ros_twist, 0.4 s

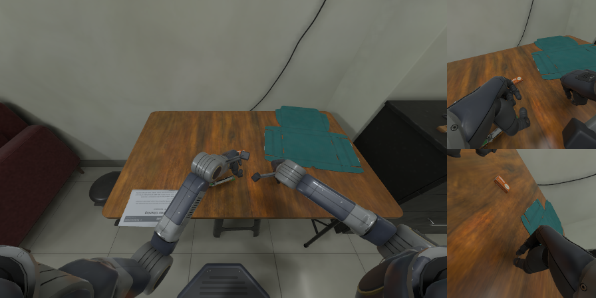R 490 -236 29, 0 -25 -97, 100 -1 0, 1, tips 15 31 126, 17 51 125, 6 44 68, -10 41 61, -22 40 55. L 489 -72 99, 0 -50 -87, -100 1 0, 10, tips 18 -29 106, 18 -65 108, 6 -43 74, -10 -40 66, -22 -39 59. Base. Head 0 48. Camera 112 -1 641, 67 0 -75, 0 -100 0

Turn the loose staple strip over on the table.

right_twist: {linear: {x: -0.001, y: 0.007, z: -0.033}, angular: {x: 0.00, y: 0.00, z: 0.00}}
right_gripper: {position: 0.000}
right_thumb: {thumb_x: 0.000, thumb_y: 0.000, thumb_z: 0.000}
right_index: {index_x: 0.000, index_y: 0.000, index_z: 0.000}
right_middle: {middle_x: 0.000, middle_y: 0.000, middle_z: 0.000}
right_ring: {ring_x: 0.000, ring_y: 0.000, ring_z: 0.000}
right_little: {little_x: 0.000, little_y: 0.000, little_z: 0.000}
left_twist: {linear: {x: 0.000, y: 0.000, z: 0.000}, angular: {x: 0.00, y: 0.00, z: 0.00}}
left_gripper: {position: 0.010}
left_thumb: {thumb_x: 0.000, thumb_y: 0.000, thumb_z: 0.000}
left_index: {index_x: 0.000, index_y: 0.000, index_z: 0.000}
left_middle: {middle_x: 0.000, middle_y: 0.000, middle_z: 0.000}
left_ring: {ring_x: 0.000, ring_y: 0.000, ring_z: 0.000}
left_little: {little_x: 0.000, little_y: 0.000, little_z: 0.000}
cmd_vel: {linear: {x: 0.000, y: 0.000}, angular: {z: 0.000}}
head: {pan: 0.00, tilt: 0.00}
